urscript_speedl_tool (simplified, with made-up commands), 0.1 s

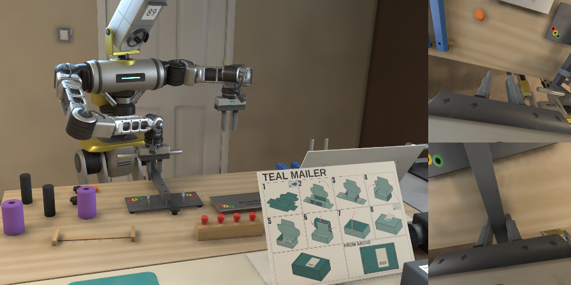R -203 629 1646, 2 100 0, -95 2 -31, 26. L 74 454 1743, 1 100 0, -95 1 -30, 30. Base. Camera 670, 1 28 96, 100 -4 0

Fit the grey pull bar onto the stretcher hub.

right: speedl(in_tool([-0.003, 0.000, 0.007, 0.00, 0.00, 0.00]), a=5)
right: rq_move(254)
left: speedl(in_tool([0.000, 0.000, 0.000, 0.00, 0.00, 0.00]), a=5)
left: rq_move(186)
set_base([0.000, 0.000, 0.00])
